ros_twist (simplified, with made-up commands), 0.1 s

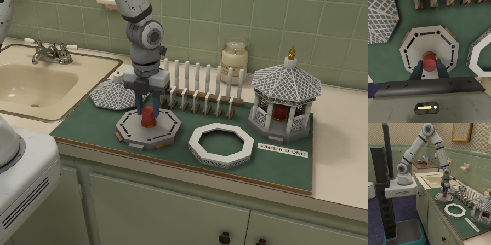R 421 -196 878, 1 0 -100, 5 -100 0, 35. Base. Camera -342 -561 1413, 78 27 -56, 34 -94 2

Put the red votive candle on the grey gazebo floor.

twist: {linear: {x: 0.000, y: 0.004, z: -0.014}, angular: {x: 0.00, y: 0.00, z: 0.00}}
gripper: {position: 0.032}
cmd_vel: {linear: {x: 0.000, y: 0.000}, angular: {z: 0.00}}
